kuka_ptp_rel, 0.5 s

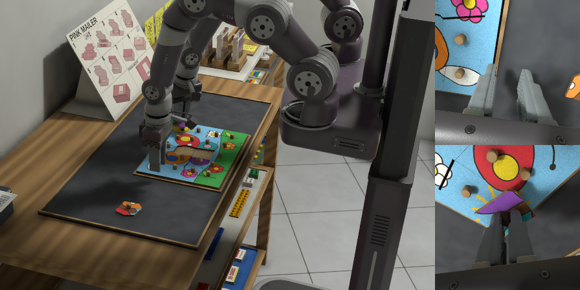R joints -18 34 52 65 -21 25 76, 483 -83 70, 14 -11 -98, 63 77 0, 10. L joints 0 46 20 98 0 16 2, 443 187 71, 0 0 -100, -4 100 0, 28. Torso joints 758. Base. Camera -157 1605 1041, 25 -82 -51, -95 -32 4

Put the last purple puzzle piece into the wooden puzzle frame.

R: PTP_REL {A1 -12.83, A2 -1.38, A3 4.06, A4 -2.81, A5 6.67, A6 10.40, A7 58.15}
R: GRIP(0.4)
L: PTP_REL {A1 11.96, A2 1.96, A3 -1.72, A4 -4.49, A5 0.20, A6 4.05, A7 20.91}
